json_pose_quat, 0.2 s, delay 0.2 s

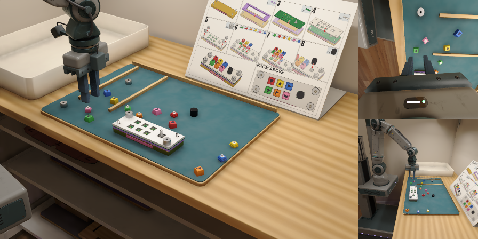R 394 -66 862, 0 0 -100, 95 30 0, 27. Camera -167 -991 1428, 58 63 -52, 73 -68 0
{"arm": {"position": [0.394, -0.066, 0.862], "rotation": [0.000, -0.592, -0.806, 0.003], "gripper": 0.027}}

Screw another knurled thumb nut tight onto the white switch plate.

{"arm": {"position": [0.378, 0.027, 0.848], "rotation": [0.003, -0.345, -0.939, -0.001]}}
